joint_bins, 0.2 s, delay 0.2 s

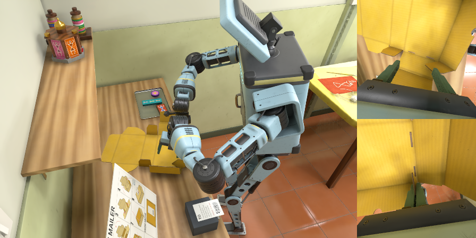R joints 82 13 -100 94 71 -85 77, 374 -27 55, -3 -12 -99, 15 -98 11, 2. L joints 77 47 -84 117 57 -83 -18, 426 198 122, 24 0 -97, -97 -2 -24, 84. Torso joints 505. Base. Camera 297 1010 1095, 7 -74 -67, -100 -9 0

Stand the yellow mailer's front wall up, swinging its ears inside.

122 111 134 75 152 110 89 0 128 128 128 128 128 128 128 195 128 128 128 128
